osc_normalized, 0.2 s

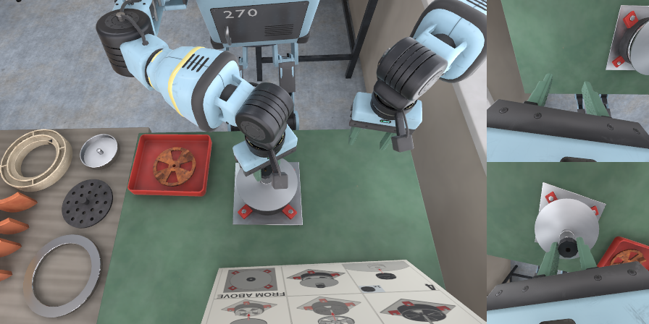R 579 -1 986, 0 0 -100, 46 -89 0, 31. L 530 218 1008, 0 -1 -100, -25 -97 1, 54. Base. Camera 850 -6 1569, -45 -7 -89, 1 100 -8

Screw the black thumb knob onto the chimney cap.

[-0.013, 0.024, -0.015, 0.007, 0.007, 0.029, 1.00, -0.005, 0.018, -0.021, 0.000, 0.000, 0.000, 0.02, 0.000, 0.000, 0.000]
